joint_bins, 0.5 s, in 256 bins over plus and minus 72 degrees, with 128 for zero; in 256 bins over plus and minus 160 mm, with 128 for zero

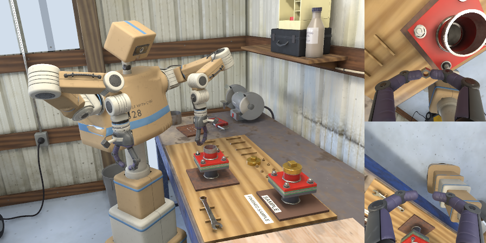R joints 137 47 -121 131 -74 26 -10, 301 -304 242, 0 0 -100, -100 0 0, 24, tips 0 -21 130, 0 20 130. L joints 112 24 -110 133 -69 7 -59, 277 184 152, 1 0 -100, 24 -97 0, 12, tips 0 16 129, 0 -13 129. Torso joints 579. Base. Camera 1109 -952 740, -61 73 -32, 78 62 -7

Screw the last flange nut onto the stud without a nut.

128 128 128 128 128 128 128 50 128 128 128 128 128 128 131 114 133 118 129 136 121 0 128 128 128 128 128 128 128 128 128 128
